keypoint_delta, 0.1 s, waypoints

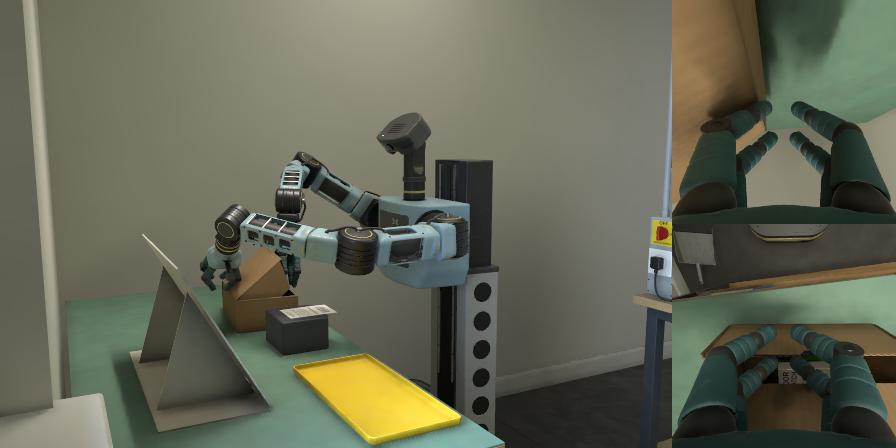R -140 369 1618, -5 100 -2, 32 0 -95, 13, tips 19 -15 131, 19 14 131, -19 14 131, -19 -14 131. L -311 350 1547, -30 76 57, -92 -8 -38, 18, tips 19 14 131, 19 -19 133, -19 -15 131, -19 14 131. Base. Camera 456, 0 13 99, 100 1 0

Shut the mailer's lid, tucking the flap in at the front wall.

R500500500499499504502499495t500499500i500500500m500501501r500500500 L551440490494500498502500502t500500500i500501499m500500500r500500500 B500499500
